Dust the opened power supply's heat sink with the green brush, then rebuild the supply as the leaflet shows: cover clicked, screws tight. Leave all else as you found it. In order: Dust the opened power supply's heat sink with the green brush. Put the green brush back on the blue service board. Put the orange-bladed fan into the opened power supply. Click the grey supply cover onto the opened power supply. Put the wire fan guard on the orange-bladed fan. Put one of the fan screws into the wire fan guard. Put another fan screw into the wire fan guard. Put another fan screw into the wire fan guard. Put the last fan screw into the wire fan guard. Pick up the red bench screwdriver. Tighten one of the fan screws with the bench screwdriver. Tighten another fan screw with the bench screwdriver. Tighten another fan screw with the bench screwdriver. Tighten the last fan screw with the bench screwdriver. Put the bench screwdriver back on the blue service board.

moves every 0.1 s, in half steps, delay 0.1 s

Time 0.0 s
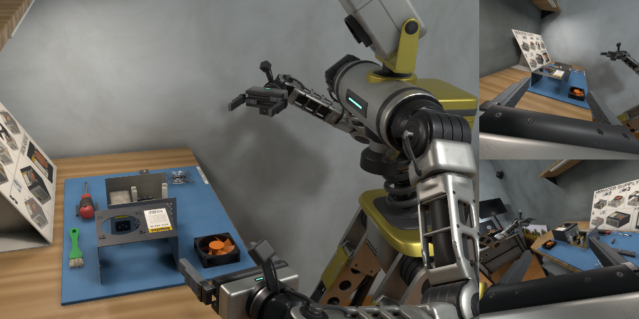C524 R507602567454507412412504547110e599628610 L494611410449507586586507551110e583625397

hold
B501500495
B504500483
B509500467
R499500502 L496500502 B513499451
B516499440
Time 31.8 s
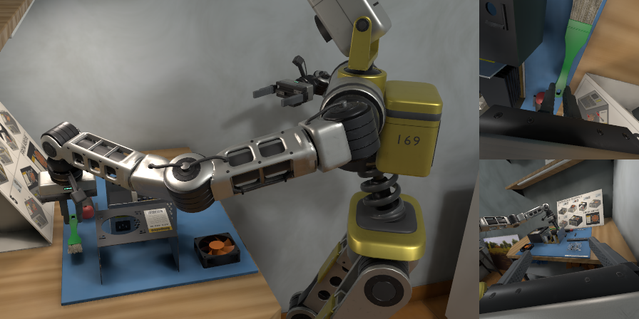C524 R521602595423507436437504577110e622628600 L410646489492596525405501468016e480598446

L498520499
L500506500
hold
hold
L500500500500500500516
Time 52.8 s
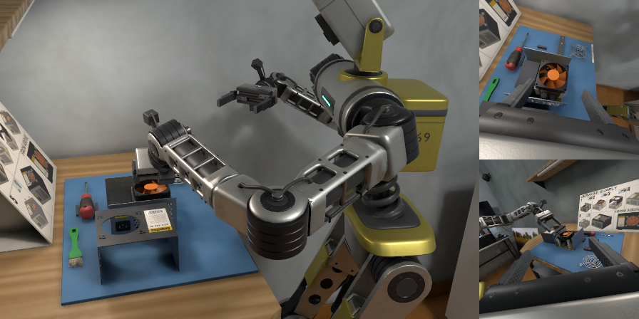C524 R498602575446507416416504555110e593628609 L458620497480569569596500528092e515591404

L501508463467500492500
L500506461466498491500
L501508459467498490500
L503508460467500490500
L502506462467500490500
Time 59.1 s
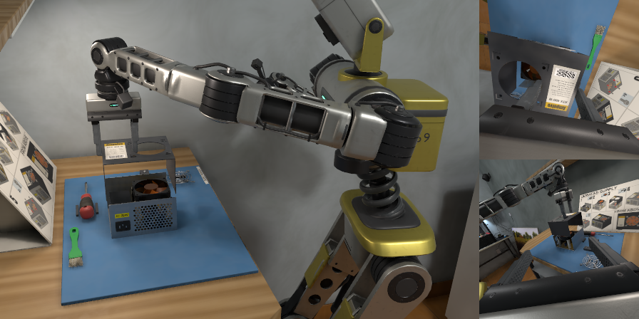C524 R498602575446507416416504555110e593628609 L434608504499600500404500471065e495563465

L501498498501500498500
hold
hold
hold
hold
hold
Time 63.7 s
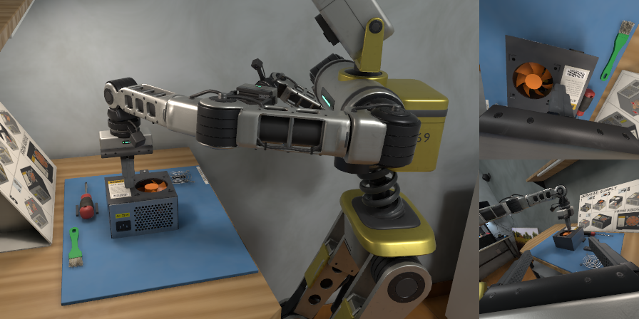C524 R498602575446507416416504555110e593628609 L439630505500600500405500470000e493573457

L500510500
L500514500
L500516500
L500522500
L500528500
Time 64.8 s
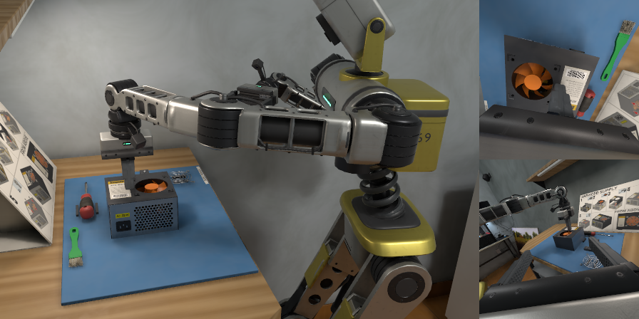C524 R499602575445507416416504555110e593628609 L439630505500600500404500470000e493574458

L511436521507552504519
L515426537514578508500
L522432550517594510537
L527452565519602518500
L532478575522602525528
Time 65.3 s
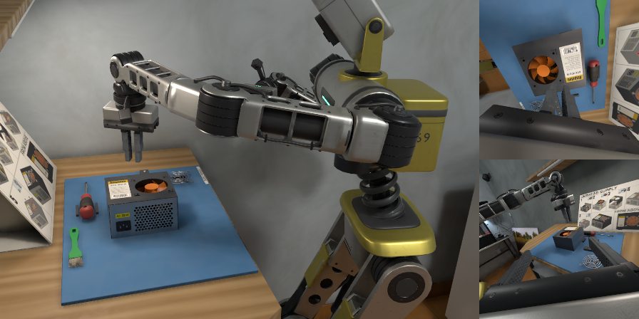C524 R498602575446507416416504555110e593628609 L442614513497600510403495523028e493566456

L534500580524602530500
L536512584524600535518
L535522586522598541500
L536528584521596547514
L535538579517594554500
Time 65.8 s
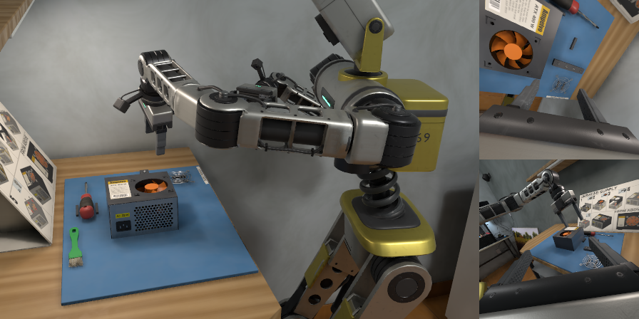C524 R498602575446507416416504555110e593628609 L450614534489593536466462586074e493572453

L533548573513590557506
L528562563508588558500
L522572550503586562500
L516574535497584563500
L512570523492580560500
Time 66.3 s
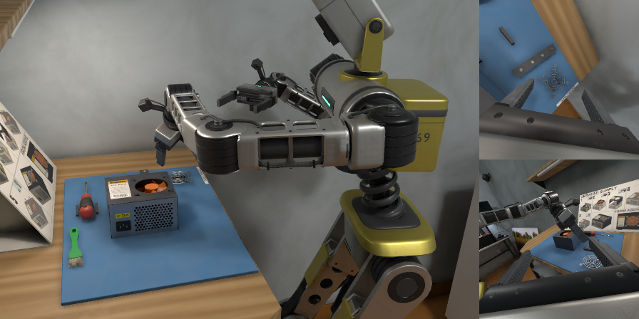C524 R498602575446507416416504555110e593628609 L458626551483582555552460575094e493585454

L507558516493566551500
L505544512494546538500
L503524507497524521500
hold
hold
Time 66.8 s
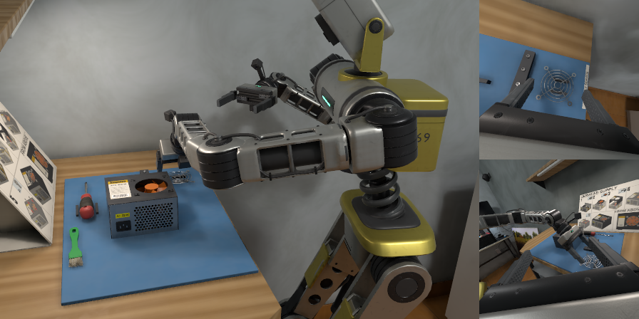C524 R498602575446507416416504555110e593628609 L460642557481577561595499530094e494592455

hold
hold
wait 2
L496516511
L493530524
L494536526499500502500
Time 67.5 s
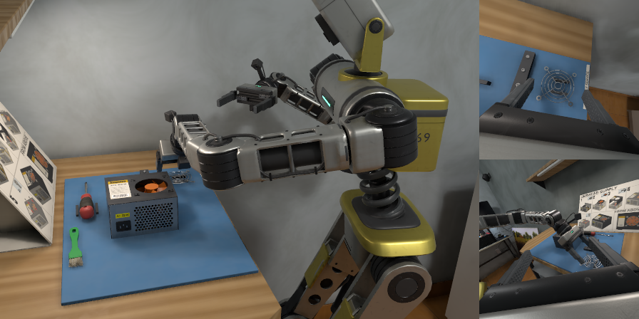C524 R499602575446507416416504555110e593628609 L460643558481577561595499530094e494592456

L492528521
L496516511
hold
hold
hold
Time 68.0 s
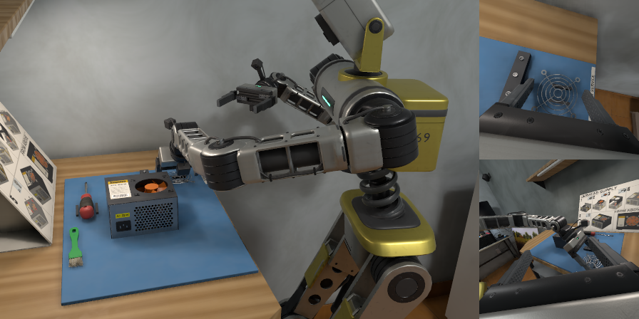C524 R498602575446507416416504555110e593628609 L459649562481577561595500530094e495596462

L500500500500500500478
hold
hold
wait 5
L500490500
L498476499
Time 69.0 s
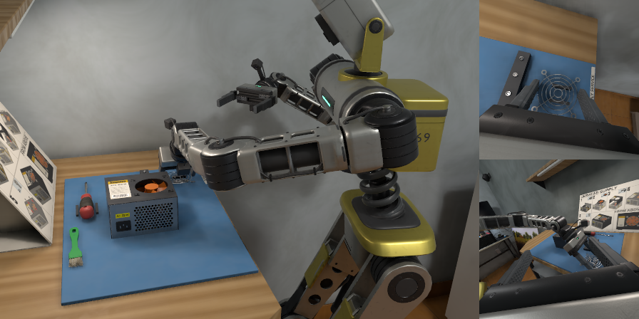C524 R498602575446507416416504555110e593628609 L459649562481577561595500530076e495596462

L496450491
L497428482
L495412469
L492408458
L487424436
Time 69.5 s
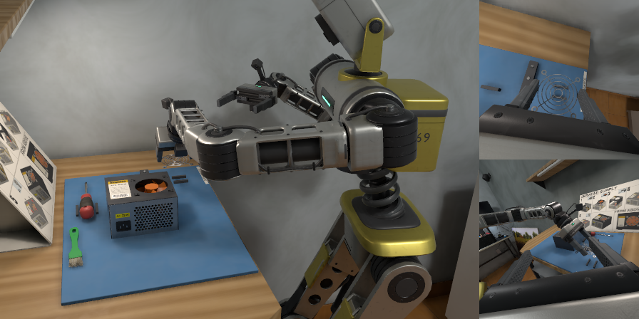C524 R498602575446507416416504555110e593628609 L458634558480577561595500530076e493588457

L484448416
L481476403
L481496395
L482506394
L481508395
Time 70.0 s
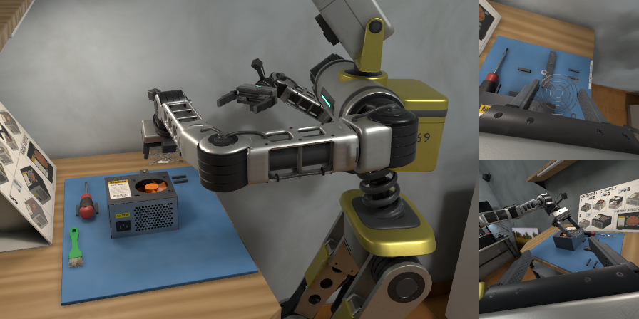C524 R498602575446507416416504555110e593628609 L453622533480577561595500530076e495583437

L483508404e528506429
L484508416e525500443
L490512443
L493516468
L496512486500500500500
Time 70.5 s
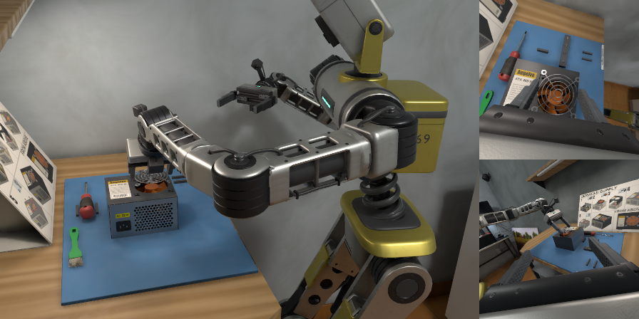C524 R498602575445507416416504555110e593628610 L450625512481577561595500530076e502585420

hold
hold
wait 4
L502512501
L504522500
L503520499
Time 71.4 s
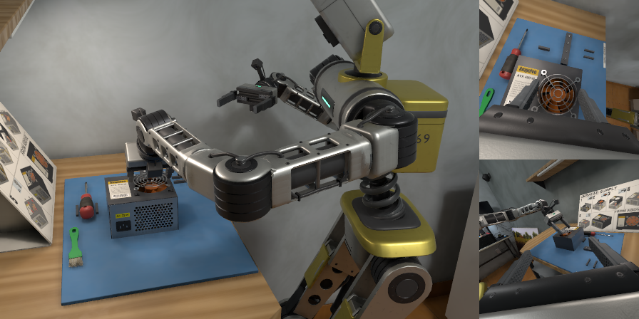C524 R498602575446507416416504555110e593628610 L450627511481577561595500530076e503586419

L500506500
hold
hold
L500500500500500500512
hold
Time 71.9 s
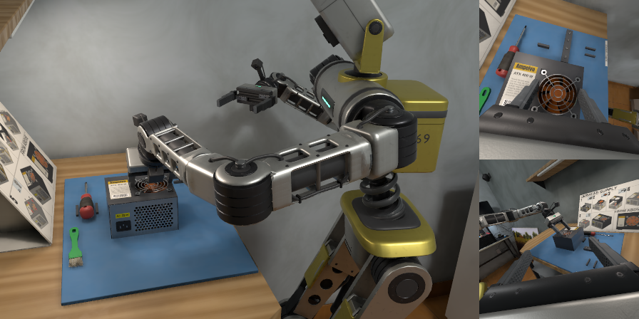C524 R498602575446507416416504555110e593628610 L450629511481577561595500530076e503587419

hold
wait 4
R496498500499500502500
R491494499496500502500
R485488498494500506500
R480484498491500507500e485502502
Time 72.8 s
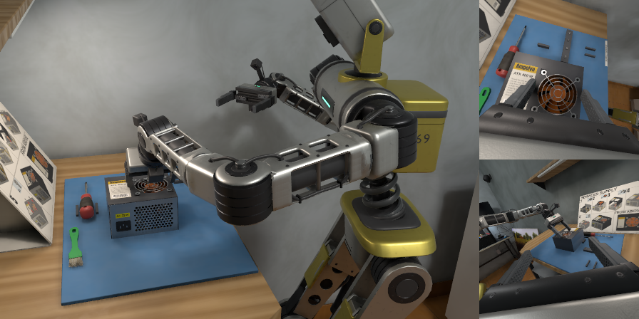C524 R498602575445506416416503555110e592629610 L450629511481577561595500530088e503587419

R474480496489502510500e479502504
R467478497487502511500e473506507
R462474498486502512500e464512509
R457470498484502511500e459512511
R451466496483502513500e453510512
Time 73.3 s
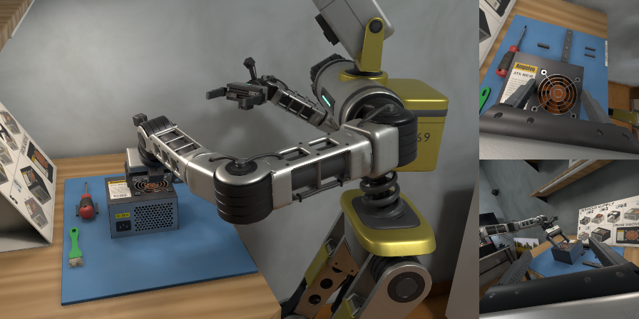C524 R490596574445491417417502555110e585631611 L450629511481577561595500530088e503587419

R446464496481504512500e449508512
R442462496481506512500e444508511
R438460496481506512500e442506512
R435458492479504511500e437502512
R436460483478502506500e436500511
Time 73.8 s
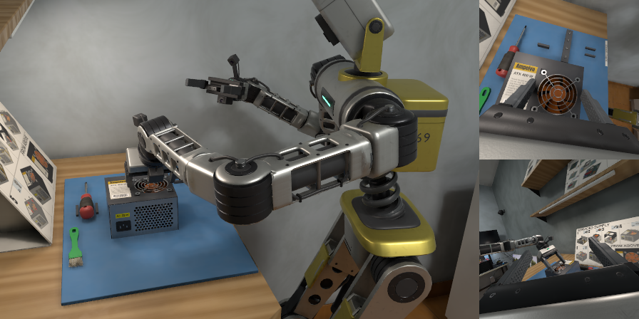C524 R475586573444471422418502557110e571633615 L450629511481577561595500530088e503587419

R438462475477502503500e435498508
R437464472478504501500e436494506
R435468468479504499500e433488507
R433472465481504496500e432484509
R428478464486506492500e432478509
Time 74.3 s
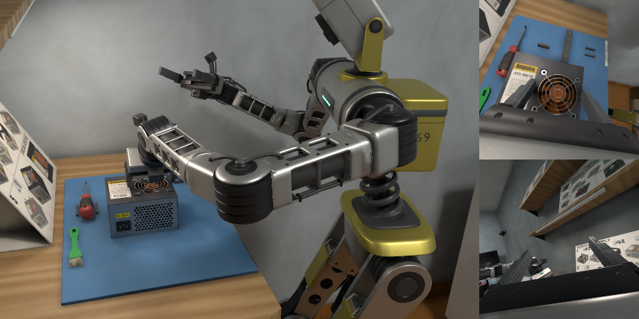C524 R458576566444455431419511558110e553631617 L450629511480577561595500530088e503587419

R426486463490508489500e433474507
R426494463494510487500e437468509
R424502467499514483500e438462510
R426506468502514480500e441456509
R440498460494508475500e443456506
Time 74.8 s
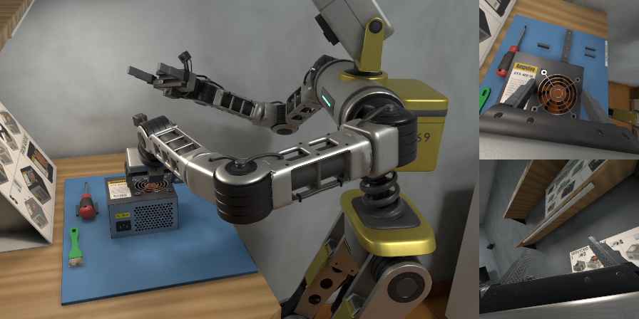C524 R440573557436454438424523562110e535624618 L450629511480577561595500530088e503587419

R463480445477498468500e443456501
R482470431465492461500
R494474424465488456500
R499486427469490454500e447448494
R496500437473494451500e450444494
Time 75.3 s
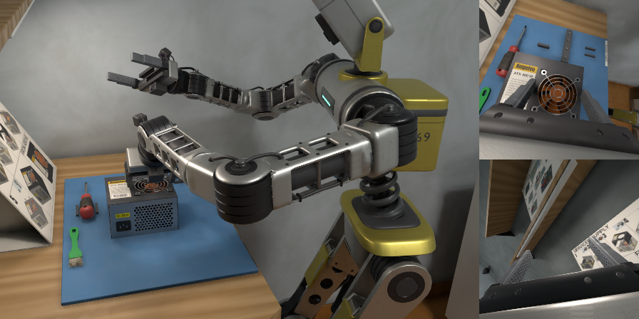C524 R429568540423467445437557553110e519613618 L450629511481577561595500530088e503587419

R488512453475500448500e454442491
R483522466480508444500e457440491
R486532476488512442500e459436487
R494542483494514440500e465436489
R502548492499518443500e469432486
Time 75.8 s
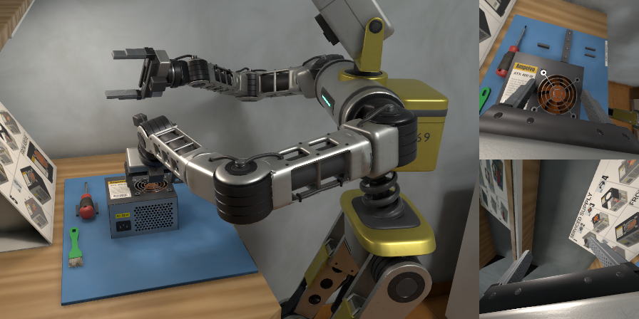C524 R426571529413493450470587539110e507597615 L450629511481577561595500530088e503587419

R505558503508522444500e473438486
R498574520518522443500e474446477
R487590534526520441500
R486592538530516441500
R500584535532510442500
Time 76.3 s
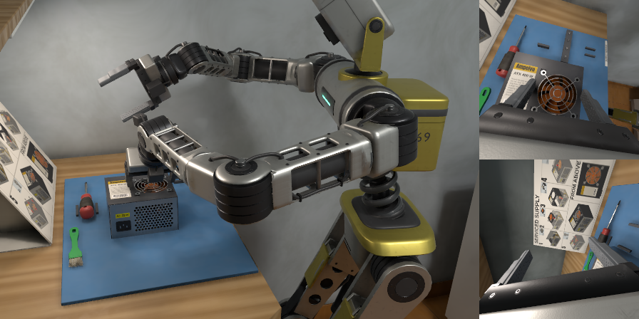C524 R425590531417548471531582548110e500583610 L450629511480577561595500530088e503587419

R516572528528504445500
R525558524524500447500e481476473
R530544520521496449500e483476474
R535532516517494452500e485478475 Le500500500
R540524512514492457500e488480477
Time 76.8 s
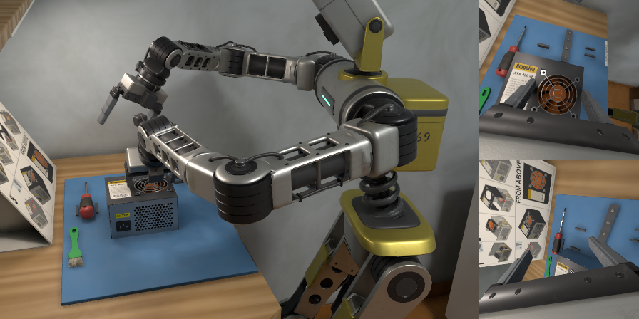C524 R428608539451587492564543563110e494577602 L450629511481577561595500530088e503587419

R537514508511492462500e488484477
R535508507509492466500e491486480
R532502505505492468500e491486480
R528500503505492473500e495490485
R525498501503492479500e493488484
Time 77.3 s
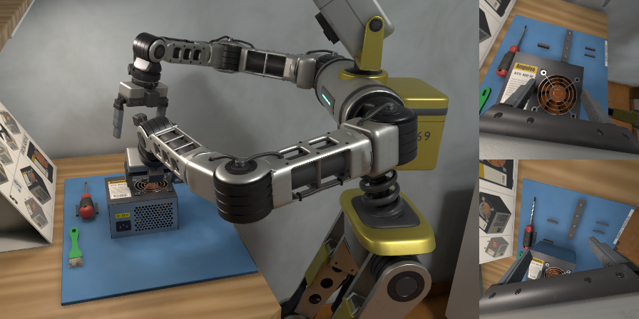C524 R438611541484599499569512571110e492573597 L450629511481577561595500530088e503587419

R518496501501494482500e498492492
R513496501501496487500e496494491
R510496499501498491500e499494495
R505498499500498496500
hold
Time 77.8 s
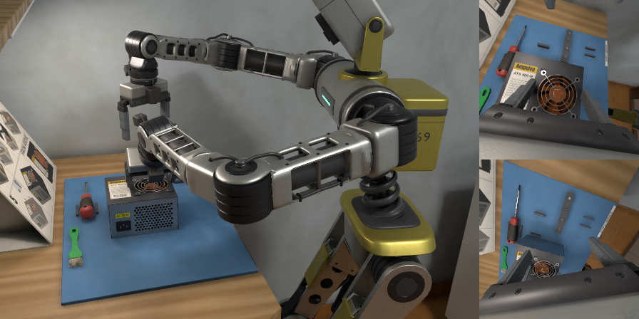C524 R443611541499600500566501575110e491570594 L450629511481577561595500530088e503587419

hold
R501506503500478500460 L500486500
R501512503500454500460 L503474495
R499514502500434500460 L519474476503498502500
R500514500500420500460 L536484454507496504500
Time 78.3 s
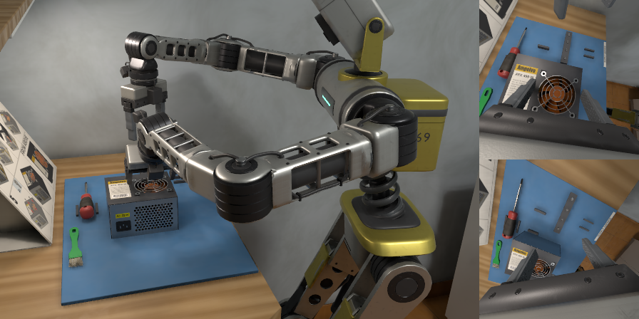C524 R443612542500600500553500585071e491571594 L450626510481577561595500530088e503586418

R501514498500412500463 L549486436510494503500
R501514498498410499500e502500504 L557486431511494502500
R500512500498412499500e502498504 L559486428512494503500
R499512502500416500500 L559488428511494504500
R500514500500430500500 L555486435510494503500
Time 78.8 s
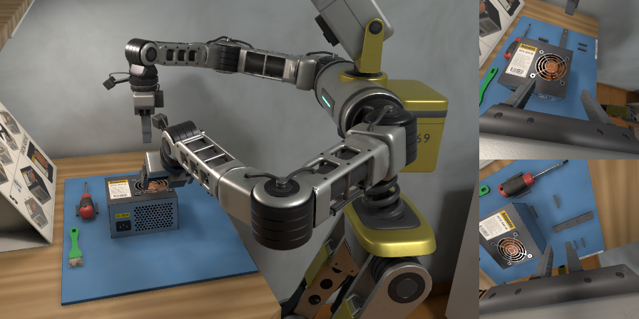C524 R443615542500600500477500597024e491573595 L463622495475570566594500535088e519586399

R501520498500448500500 L548490442508494502500
R500552500500472500500 L536492454506496501500
R500586500500490500500 L527494467506498501500
R499596502 L512498484
R500586500 L505500496
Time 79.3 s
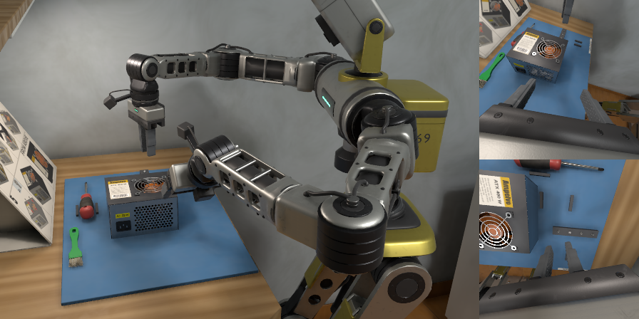C524 R443624541501600500441500581024e491579595 L475619481469565570592500540088e538585387

R500568500
R500550500
R500526500
hold
hold
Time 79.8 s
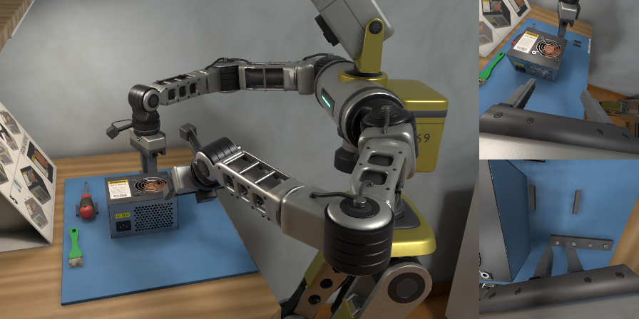C524 R443643542501600500441500581024e492587595 L476619480469564570592500540088e539585386

hold
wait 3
R499512497e499498497
R499526495499500502500
R499528495
R501522498
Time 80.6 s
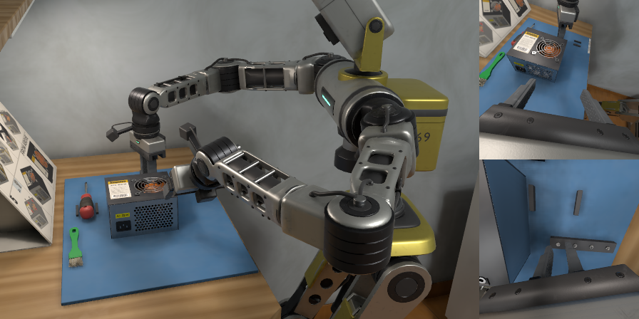C524 R443645541500600500441500581024e492587595 L476619480469564570592500540088e539585386

R500512500
hold
hold
R500500500500500500476
hold
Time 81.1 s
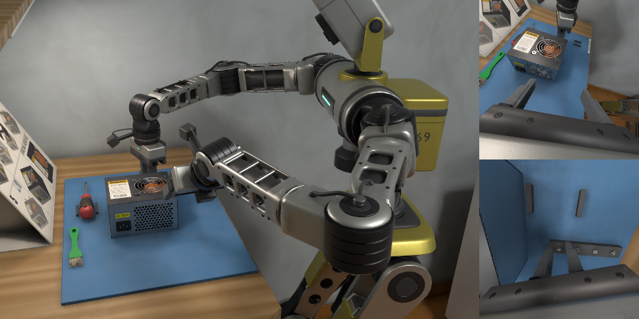C524 R443649541500600500441500581024e492588595 L476619480469564570592500540088e539585386

hold
hold
hold
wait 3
R500486500
R501468498
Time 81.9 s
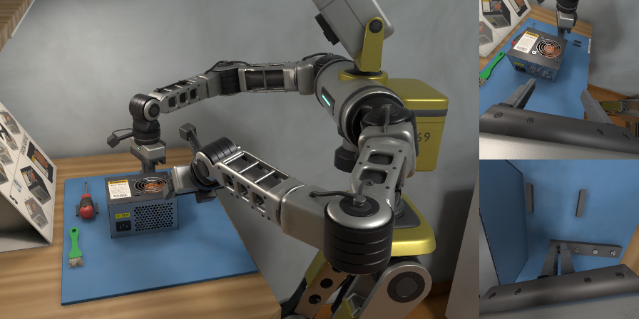C524 R443648541500600500441500581007e492588595 L476619480469564570592500540088e539585386

R501444491500498500500
R500424484
R499408469500496500500
R500406456500494500500
R501428431501492498500e478460443
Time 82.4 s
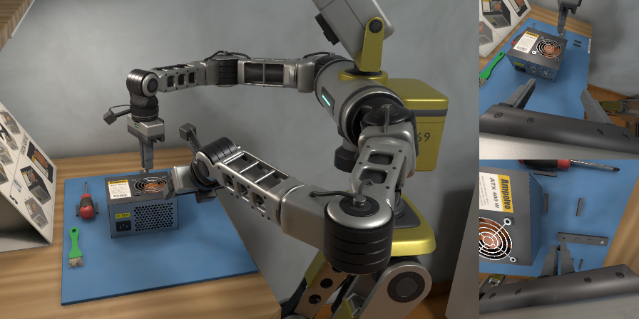C524 R443630536499600499439500579007e490582593 L476619480469564570592500540088e539585386

R502458406501492498500e479472422
R503488393500492500500e480486412
R504508391500494500500
R503514397500494500500
R503514409500494500500
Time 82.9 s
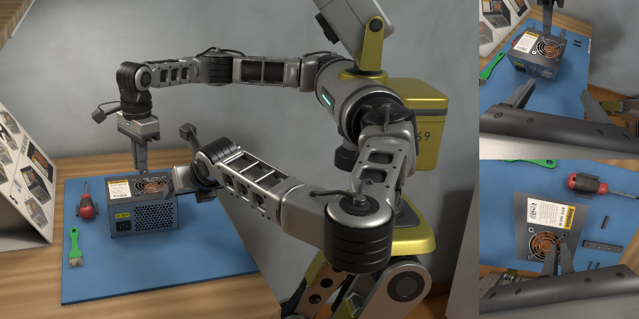C524 R444623510501600500434500575007e485575572 L476619480469564570592500540088e539584386

R502514434499494502500
R500516461 L500500500
R499510483
hold
hold
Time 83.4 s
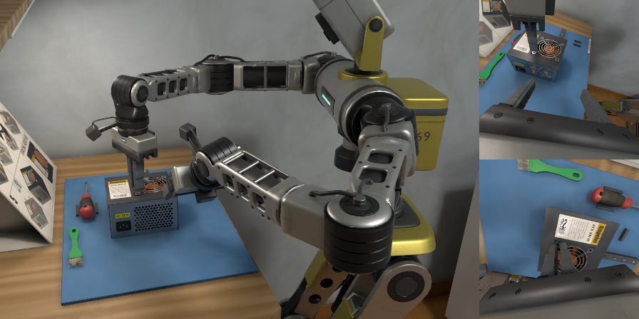C524 R445626498500600500431500573007e486577557 L476619480469564570592500540088e539584386

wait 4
R500502500
R502504497
R502506497
R501508498
R500508500
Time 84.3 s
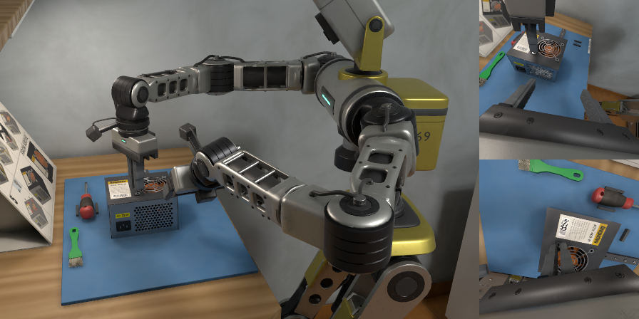C524 R445627497500600500431500573007e486577557 L476619480469564570592500540088e539584386

R502508501
R500506500
R500506500
hold
hold
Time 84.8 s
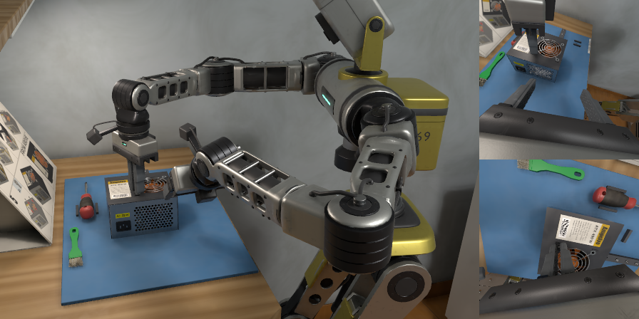C524 R445629497500600500431500573007e486578557 L476619480469564570592500540088e539584386

R500500500
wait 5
R500500500500544500500
R500500500500590500500
R500502500502608501500
R500502500502610501500
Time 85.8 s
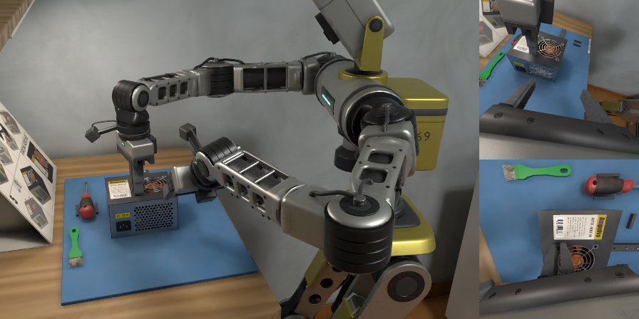C524 R445629497500600500458500591007e486579557 L476619480469564570592500540088e539585386

R500502500500612500500e501498503
R500502500500610500500
R500502500500610500500
R500502500500610500500
R500502500500610500500
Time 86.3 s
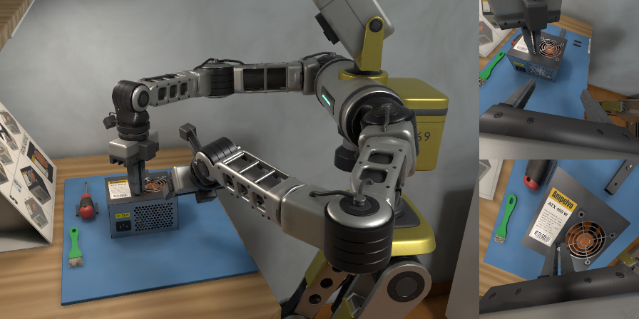C524 R445629497500600500555500584007e486580557 L476619480469564570592500540088e539585386

R500502500500612500500e500502500
R500502500500612500500
R500502500500610500500
R500502500501610498500
R500502500500610500500e500502500
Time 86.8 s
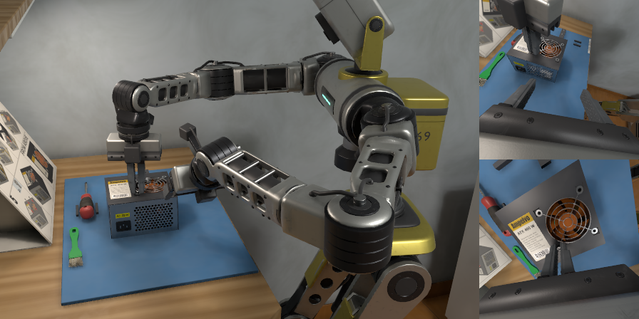C524 R445629497500600500600500497007e486581557 L476619480469564570592500540088e539584386

R500502500502610501500
R500502500500610500500
R500502500500612500500
R500502500500612500500e500502500
R500502500500610500500
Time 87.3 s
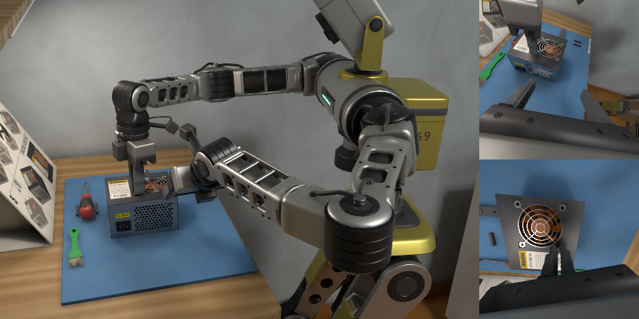C524 R445629497500600500558500419007e486582556 L476619480469564570592500540088e539584386

R500502500500610500500
R500502500500610500500
R500502500500610500500e500504500
R500502500502610501500
R500502500502612501500
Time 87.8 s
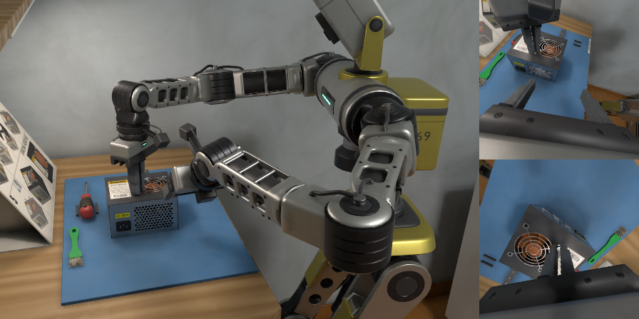C524 R445629497500600500452500412007e486583556 L476619480469564570592500540088e539585386

R500502500500612500500
R500502500500610500500e500500500
R500502500500610500500
R500502500500604500511
R500502500500566500500
